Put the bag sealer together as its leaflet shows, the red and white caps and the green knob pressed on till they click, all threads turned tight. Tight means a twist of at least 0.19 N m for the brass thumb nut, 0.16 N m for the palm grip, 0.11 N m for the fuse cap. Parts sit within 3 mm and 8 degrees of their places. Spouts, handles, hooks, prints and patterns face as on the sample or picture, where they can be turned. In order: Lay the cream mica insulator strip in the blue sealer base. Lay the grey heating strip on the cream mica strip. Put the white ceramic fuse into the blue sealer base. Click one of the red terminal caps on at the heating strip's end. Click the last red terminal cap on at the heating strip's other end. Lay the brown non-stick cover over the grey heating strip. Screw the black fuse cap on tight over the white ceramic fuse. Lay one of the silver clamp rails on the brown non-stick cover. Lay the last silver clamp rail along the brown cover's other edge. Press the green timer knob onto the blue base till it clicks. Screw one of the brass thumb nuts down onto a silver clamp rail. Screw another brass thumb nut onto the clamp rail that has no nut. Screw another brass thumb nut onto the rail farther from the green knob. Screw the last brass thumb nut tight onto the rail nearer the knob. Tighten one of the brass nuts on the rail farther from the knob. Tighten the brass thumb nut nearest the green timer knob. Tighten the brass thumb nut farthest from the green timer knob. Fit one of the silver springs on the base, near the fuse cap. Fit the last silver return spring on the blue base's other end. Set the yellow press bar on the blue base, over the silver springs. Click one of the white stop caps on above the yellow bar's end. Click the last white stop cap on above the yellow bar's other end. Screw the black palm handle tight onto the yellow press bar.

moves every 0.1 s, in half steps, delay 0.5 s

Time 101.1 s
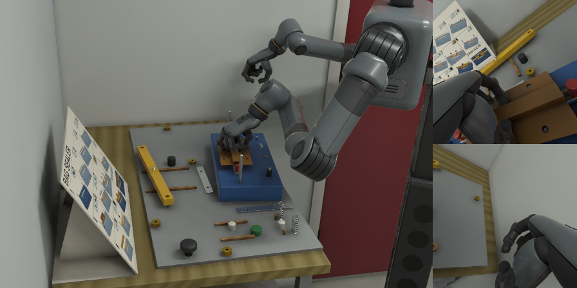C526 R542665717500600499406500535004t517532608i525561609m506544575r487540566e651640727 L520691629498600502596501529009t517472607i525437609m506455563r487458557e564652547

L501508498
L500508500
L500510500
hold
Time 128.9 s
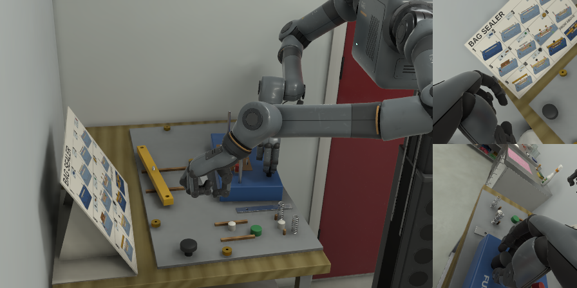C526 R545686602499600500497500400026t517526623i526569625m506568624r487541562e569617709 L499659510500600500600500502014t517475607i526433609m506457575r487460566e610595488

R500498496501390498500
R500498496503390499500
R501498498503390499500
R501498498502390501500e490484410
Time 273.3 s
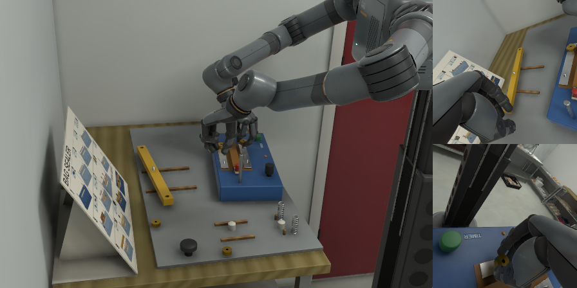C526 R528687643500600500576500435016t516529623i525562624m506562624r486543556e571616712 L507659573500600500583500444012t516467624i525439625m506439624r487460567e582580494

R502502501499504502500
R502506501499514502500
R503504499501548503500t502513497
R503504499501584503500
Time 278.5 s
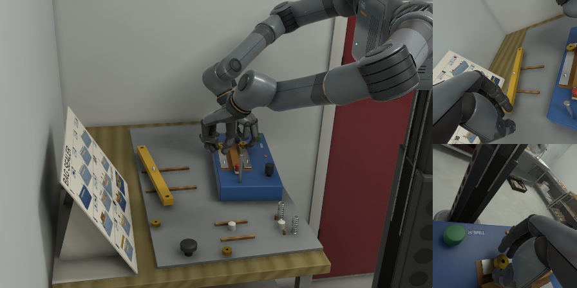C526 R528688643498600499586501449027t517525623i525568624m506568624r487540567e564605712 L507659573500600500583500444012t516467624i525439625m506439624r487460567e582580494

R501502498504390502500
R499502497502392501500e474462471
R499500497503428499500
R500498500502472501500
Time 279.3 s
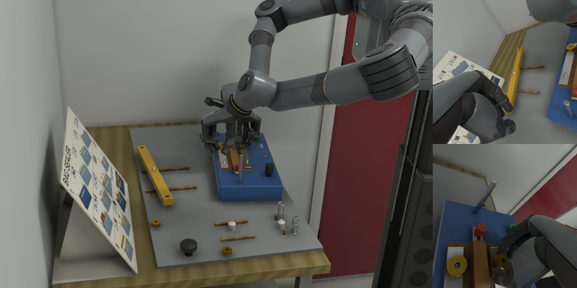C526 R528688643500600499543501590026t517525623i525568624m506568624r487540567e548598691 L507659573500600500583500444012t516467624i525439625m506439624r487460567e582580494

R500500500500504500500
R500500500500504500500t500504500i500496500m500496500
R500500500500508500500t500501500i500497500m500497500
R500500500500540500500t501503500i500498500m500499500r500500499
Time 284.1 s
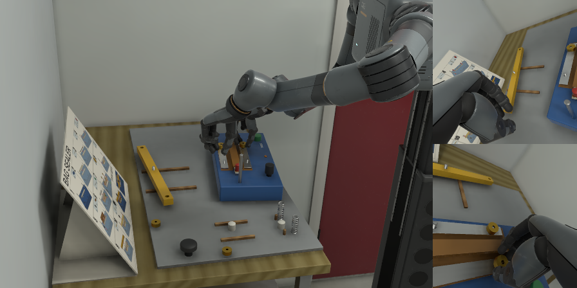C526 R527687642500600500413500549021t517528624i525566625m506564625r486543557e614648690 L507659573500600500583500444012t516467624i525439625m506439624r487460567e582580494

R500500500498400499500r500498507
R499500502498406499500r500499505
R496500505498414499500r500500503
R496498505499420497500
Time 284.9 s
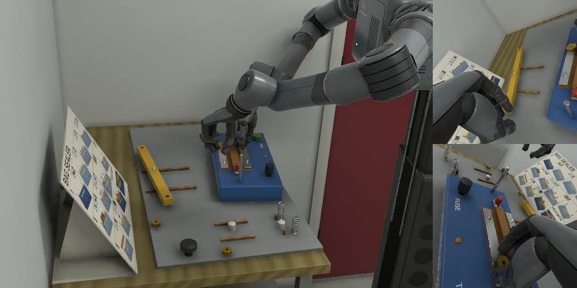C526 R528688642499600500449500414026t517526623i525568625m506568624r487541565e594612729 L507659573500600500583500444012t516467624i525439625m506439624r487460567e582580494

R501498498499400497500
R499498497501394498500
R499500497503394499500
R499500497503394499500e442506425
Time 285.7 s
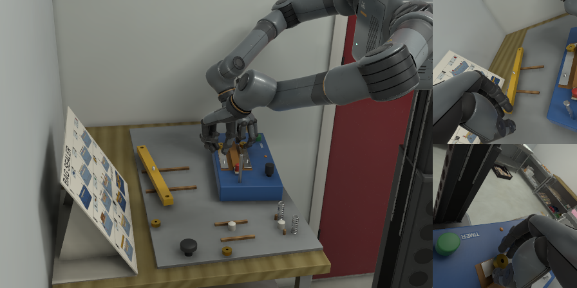C526 R528688643498600499574501433026t517526623i525568625m506568624r487541567e565602716 L507659573500600500583500444012t516467624i525439625m506439624r487460567e582580494

R498502499504394500500
R501500498502394501500
R501502498502394501500t500499501e484480477
R500502500502418501500
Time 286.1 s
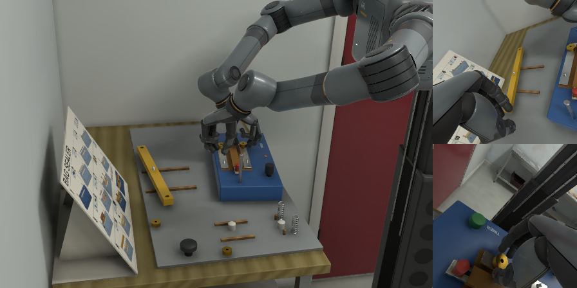C526 R528688643499600498600501506026t517526623i525568625m506568624r487541567e555603702 L507659573500600500583500444012t516467624i525439625m506439624r487460567e582580494

R500500500502462501500
hold
hold
Rt500504500i500497500m500498500
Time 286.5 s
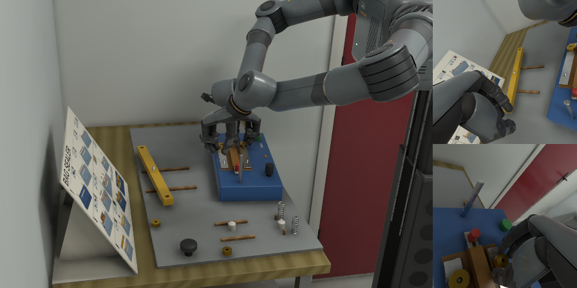C526 R528688643499600498565502576026t517526623i525568625m506568624r487541567e550601692 L507659573500600500583500444012t516467624i525439625m506439624r487460567e582580494

R503500499500504500500t500506500i500495500m500496500
R503500499500506500500t500506500i499495500m500496500
R500498500500512500500m500496500
R500500500500548500500t500504498m500500499r500500499
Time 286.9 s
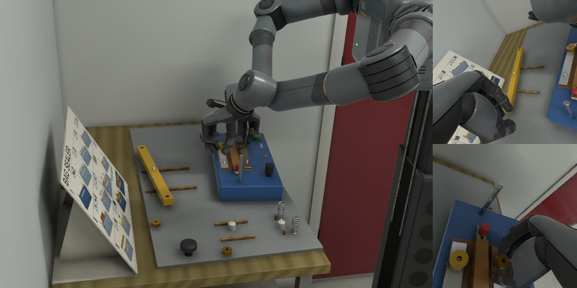C526 R528688643499600499542501591027t517525624i525568625m506568624r487541567e548598691 L507659573500600500583500444012t516467624i525439625m506439624r487460567e582580494

R499500502500586500500t501508498i500497499m500498499r500500497
R500500500500602500500t501510497i500495498m500497499
R502500501500604500500t502512497i500494498m500496499r500500497e517510530
R502498501498604499500r500500497
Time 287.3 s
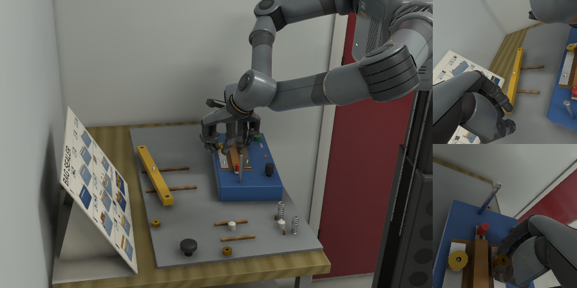C526 R528689643499600499545501589019t517529624i525564625m506565624r487541567e548598691 L507659573500600500583500444012t516467624i525439625m506439624r487460567e582580494

R502498501498604499500t502510497i499493498r500500497
R502500501500604500500t501508498i500494499r500500497e533502559
R503498499500604500500t501509498r500500497
R503498499500604500500t502511497i499493498m500496499
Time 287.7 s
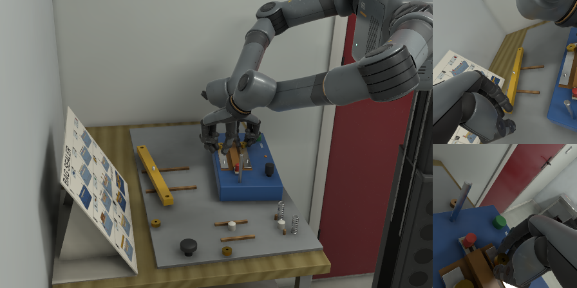C526 R527689643499600500589501545017t517531623i525564625m506564624r487541564e550602693 L507659573500600500583500444012t516467624i525439625m506439624r487460567e582580494

R503500499500604500500t502510497i500494498m500497499r500501497
R503500499499604502500i500495498m500498499e555486567
R501498498499602502500
R500500500499596502500t502512497i500494498m500497499r500501499
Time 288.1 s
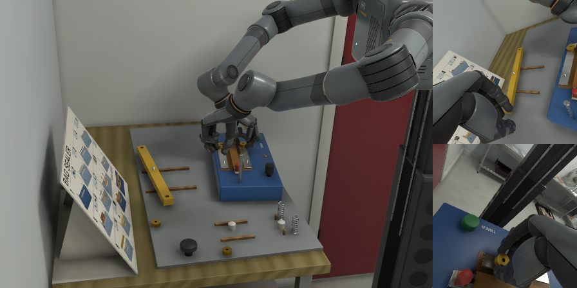C526 R528689643499600500594501467017t517531623i525564625m506563624r487541561e556603704 L507659573500600500583500444012t516467624i525439625m506439624r487460567e582580494

R500500500499590502500t502513497m500496499
R501500498497586501500i499493498r500501499e561512534
R501500498497582501500
R502498496498578499500e577560513
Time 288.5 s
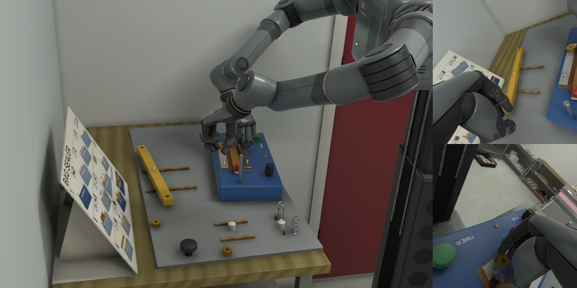C526 R528689643499600501542501409016t517531623i525564624m506563624r487542557e568602719 L507659573500600500583500444012t516467624i525439625m506439624r487460567e582580494

R500500496500582500500
R500500496499592502500t503511497
R500498496501600503500
R499498497502604501500t503510497i500495499m500497499
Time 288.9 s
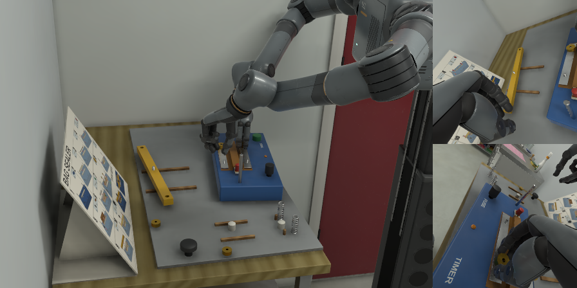C526 R528689643500600500476500403016t517531624i525564624m506563624r486543556e580600728 L507659573500600500583500444012t516467624i525439625m506439624r487460567e582580494

R499500497502606501500
R498500499502608501500m500498499
R498498499502608501500e526576384
R498498499502606501500
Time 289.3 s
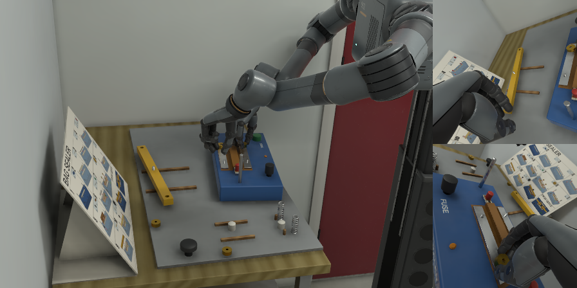C526 R528688643501600499423500437016t516531624i525563624m506563624r486543556e599617728 L507659574500600500583500444012t516467624i525439625m506439624r487460567e582580494

R496500498502606501500
R498498499503606499500e480536375
R499498497503574499500
R499498497503530499500
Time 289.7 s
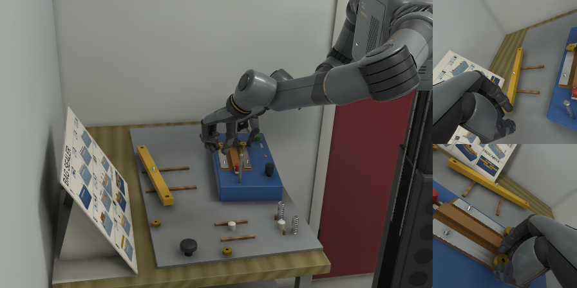C526 R528688643500600498401500511017t517531624i525564625m506563624r486543556e614639710 L507659573500600500583500444012t516467624i525439625m506439624r487460567e582580494

R500498500t502512497i499494498m500496499
hold
R500498500501500498500t502511497
R500496500t501505499i500498499m500499499
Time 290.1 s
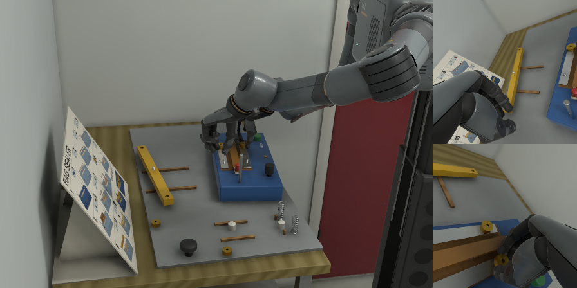C526 R528688642499600499436500577017t517530623i525563625m506563624r486543556e614649684 L507659573500600500583500444012t516467624i525439625m506439624r487460567e582580494

R500492500500498496500t500500499i500501500m500501500
R500492500499496497500t500499500i500501500m500502500
R500494500500494500500t500499500i500502500m500502500
R502500501500462500500t500498500i500503500m500503500
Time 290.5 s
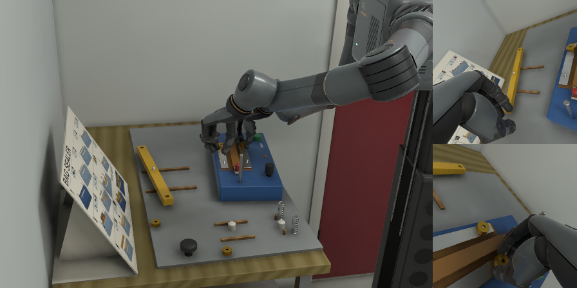C526 R528688642498600499442500581016t517530624i525563625m506563624r486543556e613650679 L507659573500600500583500444012t516467624i525439625m506439624r487460567e582580494

R500502500501420498500t500497500i500504500m500504500e514478594
R502502501500398500500t500497500m500502500r500499503
R504502502498392499500m500501500e505448625
R504500502498390499500
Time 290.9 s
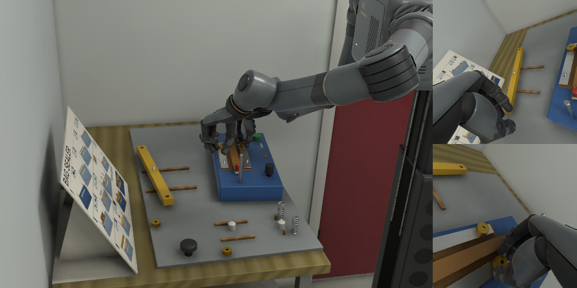C526 R527687642500600499440501580019t517529623i525564625m506564624r486543556e613650679 L507659573500600500583500444012t516467624i525439625m506439624r487460567e582580494

R503500499498390499500r500499504
R501500498498390499500m500501500r500499505e448406604
R501500498498390499500r500499505
R499500502498398499500r500499504
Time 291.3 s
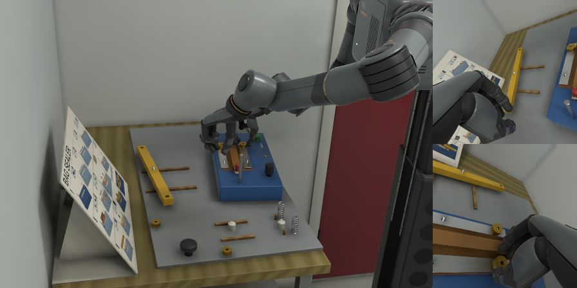C526 R528687643500600500403500523026t517526623i525568625m506568624r487542558e615643702 L507659573500600500583500444012t516467624i525439625m506439624r487460567e582580494

R498500504496406498500r500500503
R498498504497414497500r500500502
R498498504499418497500
R498500504500420500500
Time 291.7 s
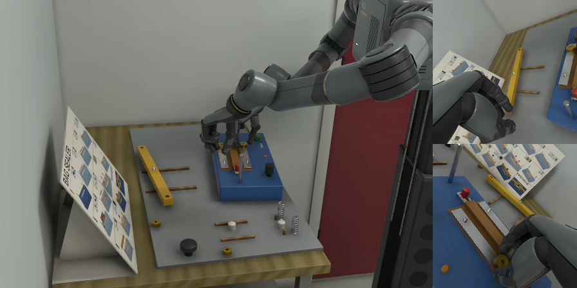C526 R528688642500600501418500443026t517525624i525568625m506568624r487541563e604623724 L507659573500600500583500444012t516467624i525439625m506439624r487460567e582580494

R498498504500416500500
R500498500499408497500
R499498497497400497500
R499498497499394497500
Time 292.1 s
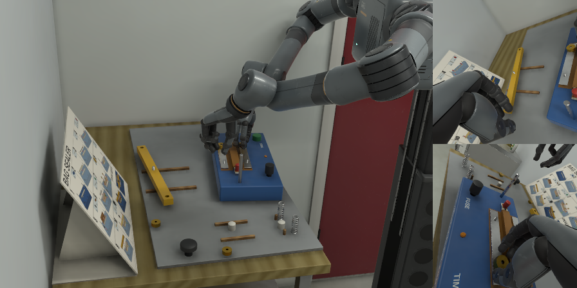C526 R528688643500600500464500407027t517525624i525568625m506569624r487540566e589607730 L507659573500600500583500444012t516467624i525439625m506439624r487460567e582580494

R499496497499390497500
R499498497501390498500
R501500498501390498500
R501500498501390498500e450500427
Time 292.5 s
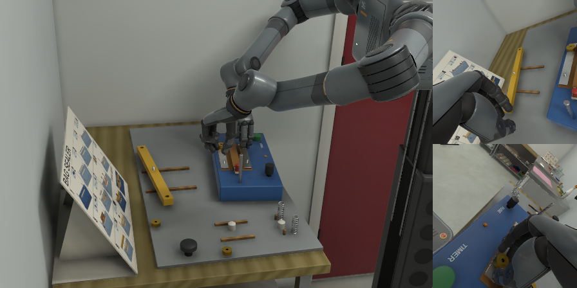C526 R528688643499600500538501407027t517525624i525568625m506569624r487540566e571601722 L507659573500600500583500444012t516467624i525439625m506439624r487460567e582580494

R501500498500390500500
R500500500502390501500
R500502500502390501500e471490447
R501502498502390501500
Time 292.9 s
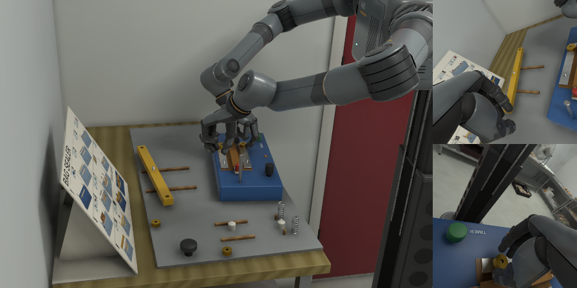C526 R528688643499600499589500455027t517525624i525568625m506569624r487540566e561604711 L507659573500600500583500444012t516467624i525439625m506439624r487460567e582580494

R501502498503406499500
R501502498503450499500t500499500
R500500500500486500500
R501500503500498500500
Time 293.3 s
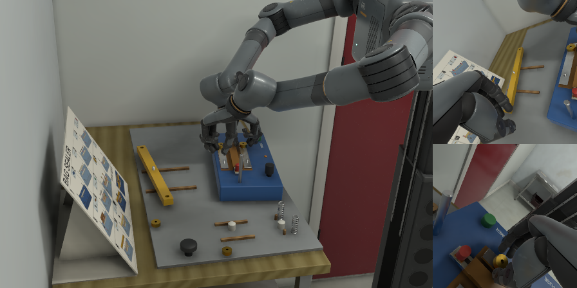C526 R528688643499600499589501545027t517526623i525568625m506569624r487540566e551603695 L507659573500600500583500444012t516467624i525439625m506439624r487460567e582580494

hold
Rt500505500i500496500m500496500
R501500498500502500500i500495500
R501500498500504500500m500496500
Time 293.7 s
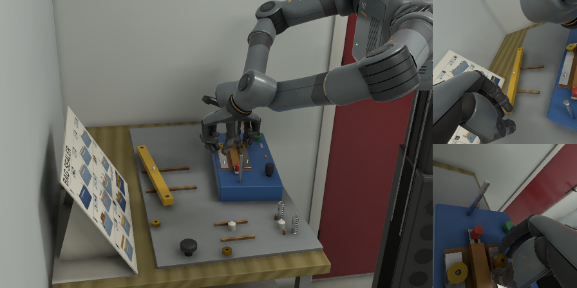C526 R528688643500600499562501578027t517525623i525568625m506569624r487540566e549601691 L507659573500600500583500444012t516467624i525439625m506439624r487460567e582580494

R502502501500504500500t500501500i500500499m500501500
R501502503500522500500t500504499i500499500m500499500r500500499
R501500503500562500500t500505498i500499499m500499499r500500497
R499500502500596500500t501506499i500498500e513510524
